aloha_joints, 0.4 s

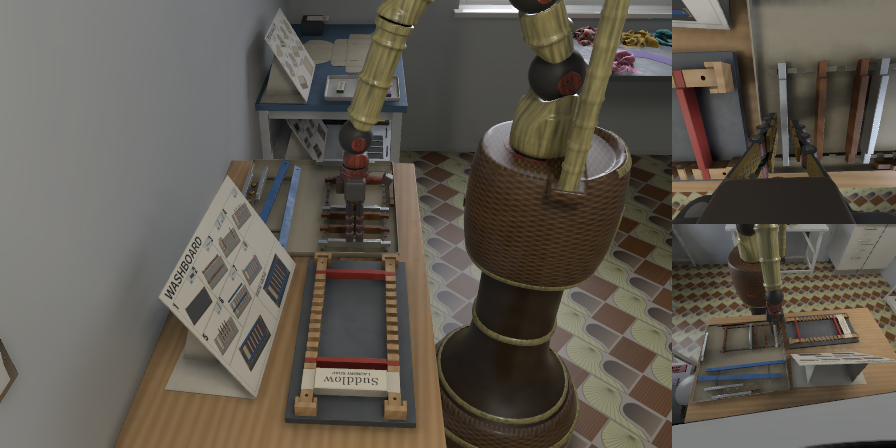R joints -26 25 38 99 0 17 12, 464 217 57, 0 0 -100, 25 -97 0, 21. Torso joints 322. Base. Camera 154 1376 950, 24 -77 -59, -96 -29 -1
[-0.461, 0.442, 0.668, 1.722, 0.009, 0.304, 0.203, 0.16, 0.322, 0.000, 0.000, 0.000]

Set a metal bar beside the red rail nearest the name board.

[-0.463, 0.477, 0.680, 1.699, -0.022, 0.279, 0.235, 0.16, 0.322, 0.000, 0.000, 0.000]
